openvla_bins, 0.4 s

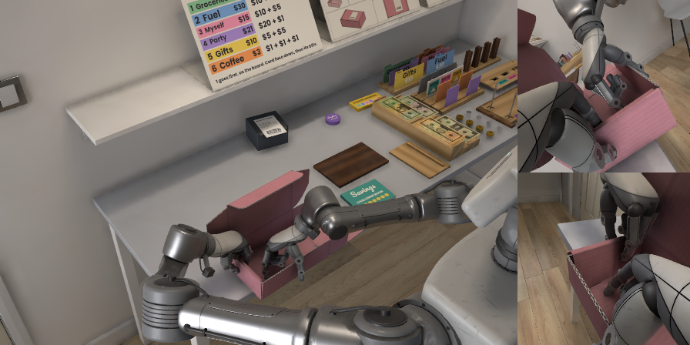R 65 276 1511, 6 95 31, -96 -3 28, 51, tips 11 4 134, 16 95 136, 7 47 80, -11 44 71. L -48 251 1512, 20 67 72, -77 55 -31, 5, tips 16 -37 133, 17 -67 135, 7 -49 67, -11 -47 60. Base. Camera 1198, -3 -77 -63

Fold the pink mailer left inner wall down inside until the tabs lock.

128 127 128 128 128 128 87 128 129 128 128 129 127 128 128 128 128 128 128 128 128 127 129 129 126 0 128 128 128 128 128 128 128 128 128 128 128 128 128 128 128
